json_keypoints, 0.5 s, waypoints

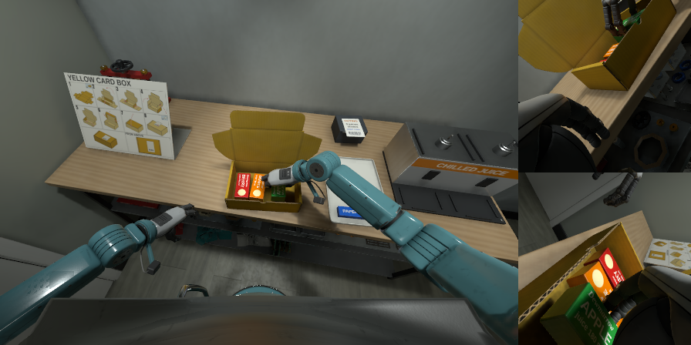R 490 -67 818, 34 -3 -94, 7 100 0, 45, tips 14 15 124, 21 75 125, 4 75 125. L 345 237 795, 12 -7 -99, -86 49 -14, 64, tips 15 -7 124, 21 -87 125, 4 -86 125. Base. Head 0 54. Camera 124 0 1406, 58 0 -81, 0 -100 0
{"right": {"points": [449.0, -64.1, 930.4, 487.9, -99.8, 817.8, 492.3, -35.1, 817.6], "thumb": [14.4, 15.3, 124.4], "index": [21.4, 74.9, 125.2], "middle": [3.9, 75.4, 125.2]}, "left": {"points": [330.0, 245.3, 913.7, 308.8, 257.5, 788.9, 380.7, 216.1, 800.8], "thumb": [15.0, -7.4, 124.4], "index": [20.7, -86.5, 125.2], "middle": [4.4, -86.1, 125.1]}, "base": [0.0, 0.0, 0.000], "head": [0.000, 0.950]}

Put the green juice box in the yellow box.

{"right": {"points": [448.9, -70.5, 905.2, 488.5, -98.6, 792.7, 492.0, -48.9, 792.5], "thumb": [16.4, 27.3, 122.4], "index": [21.1, 68.1, 124.2], "middle": [3.9, 71.5, 124.2]}, "left": {"points": [329.9, 244.7, 914.1, 308.5, 257.1, 789.3, 380.7, 215.6, 801.2], "thumb": [14.8, -7.4, 124.4], "index": [21.3, -87.0, 125.4], "middle": [4.4, -86.1, 125.0]}, "base": [-0.1, 0.6, 0.000]}
